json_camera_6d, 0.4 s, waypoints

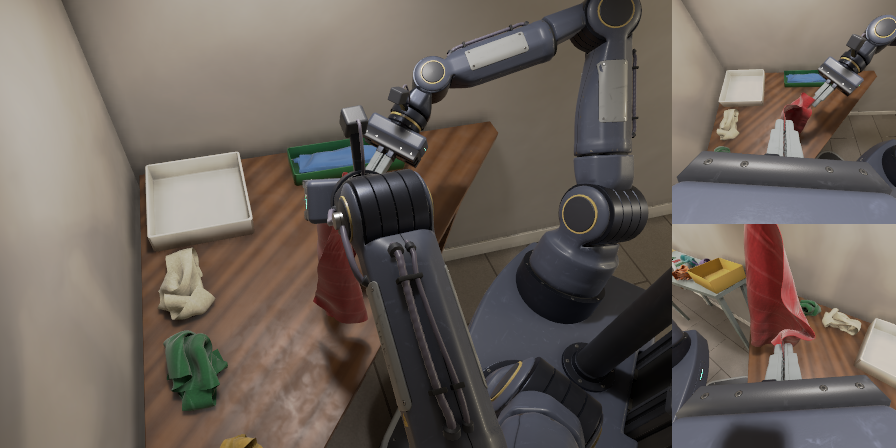R 55 -70 858, -52 85 -2, -81 -49 32, 2. L 1 -44 649, -20 -14 97, 98 -7 19, 2. Base. Camera 889, 4 -62 -78
{"right": {"position": [0.055, -0.070, 0.858], "rotation": [-0.261, -0.181, -0.948, -0.810, -0.493, 0.317], "gripper": 0.002}, "left": {"position": [0.001, -0.044, 0.649], "rotation": [-0.042, -0.987, -0.155, 0.980, -0.072, 0.187], "gripper": 0.002}, "base": [0.000, 0.000, 0.000]}

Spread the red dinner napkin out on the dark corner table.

{"right": {"position": [0.094, -0.110, 0.842], "rotation": [-0.354, 0.044, -0.934, -0.833, -0.468, 0.294], "gripper": 0.003}, "left": {"position": [0.009, -0.024, 0.652], "rotation": [0.109, -0.974, -0.198, 0.994, 0.111, 0.001], "gripper": 0.003}, "base": [0.000, 0.000, 0.000]}
